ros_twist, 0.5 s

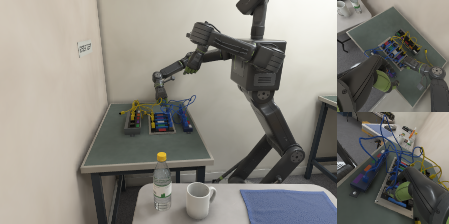R 483 -184 59, -21 9 -97, -3 99 10, 0, tips 16 36 124, 16 54 126, 7 45 63, -10 43 56, -22 42 51. L 369 -156 306, 34 -64 -69, -34 -76 55, 16, tips 15 -25 124, 15 -68 125, 6 -43 74, -10 -40 66, -22 -40 59. Base. Camera 521 1203 553, -3 -94 -35, -100 4 -1

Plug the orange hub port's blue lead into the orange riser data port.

right_twist: {linear: {x: -0.002, y: -0.001, z: -0.009}, angular: {x: 0.00, y: 0.00, z: 0.00}}
right_gripper: {position: 0.000}
right_thumb: {thumb_x: 0.001, thumb_y: 0.008, thumb_z: -0.006}
right_index: {index_x: 0.003, index_y: -0.008, index_z: -0.006}
right_middle: {middle_x: 0.000, middle_y: 0.000, middle_z: -0.002}
right_ring: {ring_x: 0.000, ring_y: 0.000, ring_z: 0.000}
right_little: {little_x: 0.000, little_y: 0.000, little_z: 0.000}
left_twist: {linear: {x: 0.000, y: 0.000, z: 0.000}, angular: {x: 0.00, y: 0.00, z: 0.00}}
left_gripper: {position: 0.016}
left_thumb: {thumb_x: 0.000, thumb_y: 0.000, thumb_z: 0.000}
left_index: {index_x: 0.000, index_y: 0.000, index_z: 0.000}
left_middle: {middle_x: 0.000, middle_y: 0.000, middle_z: 0.000}
left_ring: {ring_x: 0.000, ring_y: 0.000, ring_z: 0.000}
left_little: {little_x: 0.000, little_y: 0.000, little_z: 0.000}
cmd_vel: {linear: {x: 0.000, y: 0.000}, angular: {z: 0.000}}
